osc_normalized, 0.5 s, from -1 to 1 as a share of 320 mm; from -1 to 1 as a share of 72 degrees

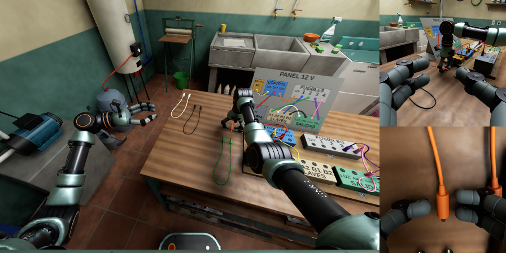R 663 -244 0, 0 0 -100, -28 -96 0, 26, tips 0 -22 129, 12 21 131, -12 21 131. L 559 156 229, 31 -95 -4, -95 -31 0, 32, tips 0 25 145, 12 -24 146, -12 -24 147. Base. Head 0 48. Camera 133 1 615, 67 0 -74, 0 -100 0

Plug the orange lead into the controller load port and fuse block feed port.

[0.000, 0.000, 0.000, 0.000, 0.000, 0.000, 0.75, 0.000, 0.013, 0.001, 0.000, -0.023, -0.001, 0.000, -0.023, 0.000, 0.000, 0.000, 0.000, 0.000, 0.000, 0.000, 0.49, 0.000, 0.000, 0.000, 0.000, 0.000, 0.000, 0.000, 0.000, 0.000, 0.000, 0.000, 0.000, 0.000, 0.000]
